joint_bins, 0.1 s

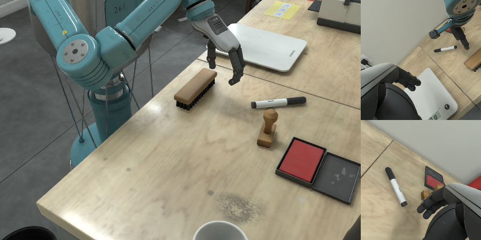R joints 81 31 -55 110 41 -108 75, 571 -156 83, 1 8 -100, 95 -33 -1, 61, tips 15 9 125, 21 85 126, 4 85 126. L joints 136 22 -79 129 94 -100 107, 369 42 217, 0 0 -100, -100 0 0, 96, tips 15 12 123, 21 -106 124, 4 -106 125. Torso joints 212. Camera 859 -797 536, -41 63 -66, 85 53 -1

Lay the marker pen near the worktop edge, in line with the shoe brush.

133 117 123 108 122 127 135 162 128 128 128 128 128 128 128 128 128 128 128 128 128 128 128 128 255 128 128 128 128 128 128 128 128 128 128
